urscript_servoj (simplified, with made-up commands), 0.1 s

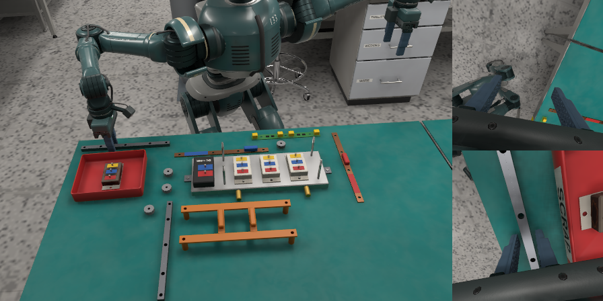R joints 90 140 -89 131 -89 90 -73, 119 -512 14, 1 0 -100, 89 -45 1, 26. L joints 131 71 -100 109 114 -111 110, 362 339 207, 0 -3 -100, 92 -38 1, 80. Torso joints 244. Base. Camera 1084 -616 780, -66 34 -67, 49 87 -4
right: servoj([1.5773, 2.4438, -1.5600, 2.2779, -1.5620, 1.5790, -1.2690])
right: rq_move(195)
left: servoj([2.2808, 1.2317, -1.7485, 1.9038, 1.9926, -1.9362, 1.9139])
left: rq_move(69)
set_torso([0.244])
set_base([0.000, 0.000, 0.0000])

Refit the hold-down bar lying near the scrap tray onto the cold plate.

right: rq_move(241)
set_base([0.000, 0.000, 0.0003])
